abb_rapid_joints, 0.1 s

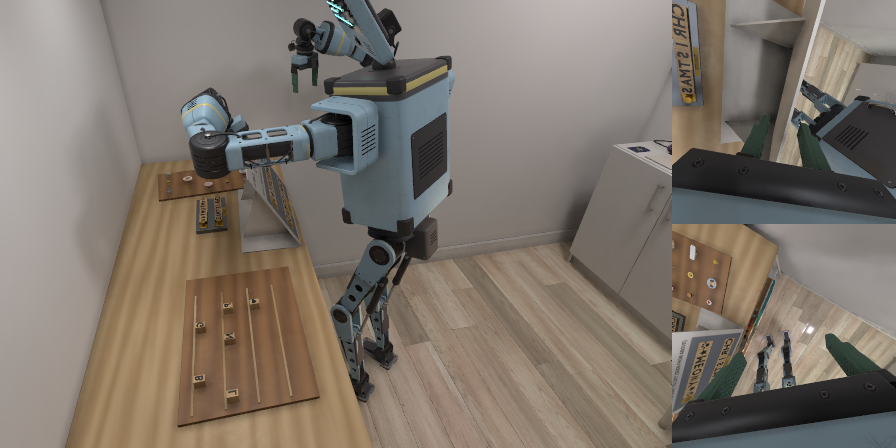R joints 108 34 -72 90 -84 111 -122, 480 -185 357, 0 0 -100, 0 -100 0, 110. L joints 95 60 -80 106 -61 93 6, 374 252 246, -33 -38 -87, -58 -65 50, 40. Torso joints 504. Base. Camera -605 1150 849, 47 -68 -56, -81 -58 2
T_ROB_R: MoveAbsJ [107.5,33.6,-72.3,90.1,-84.0,111.3,-121.5], vmax, fine, tool0;
T_ROB_R: g_MoveTo 110.0;
T_ROB_L: MoveAbsJ [95.5,60.4,-79.7,106.1,-61.2,93.0,6.4], vmax, fine, tool0;
T_ROB_L: g_MoveTo 39.6;
Set_torso [504.3];
Set_base [0.0,0.0,0.0];

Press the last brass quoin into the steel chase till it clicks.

T_ROB_L: MoveAbsJ [95.5,60.4,-79.7,106.2,-61.2,93.0,6.4], vmax, fine, tool0;
Set_base [0.0,-0.1,0.0];
